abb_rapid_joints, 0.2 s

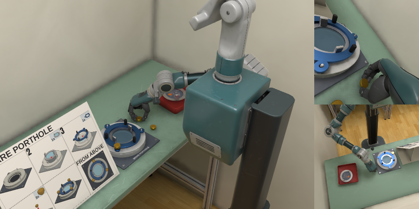R joints 30 54 -53 104 45 -47 17, 518 -179 20, 1 -1 -100, 88 48 1, 19, tips 15 27 124, 24 62 126, 6 60 125, -10 40 62, -21 39 57. Torso joints 792. Base. Camera -365 870 1112, 48 -64 -60, -78 -62 3
MoveAbsJ [30.4,54.0,-52.6,103.8,45.1,-47.0,16.9], vmax, fine, tool0;
g_MoveTo 18.8;
Set_thumb [15.0,27.3,124.0];
Set_index [23.7,62.3,125.5];
Set_middle [6.0,59.9,125.0];
Set_ring [-9.7,40.1,62.4];
Set_little [-20.8,39.3,56.5];
Set_torso [792.2];
Set_base [0.0,0.0,0.0];

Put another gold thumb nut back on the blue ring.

MoveAbsJ [33.0,56.0,-52.3,106.3,50.0,-49.2,13.8], vmax, fine, tool0;
g_MoveTo 4.2;
Set_thumb [16.0,37.8,122.2];
Set_index [22.6,55.1,123.4];
Set_middle [6.4,54.2,123.5];
Set_ring [-9.7,40.0,60.2];
Set_little [-20.0,39.3,55.1];
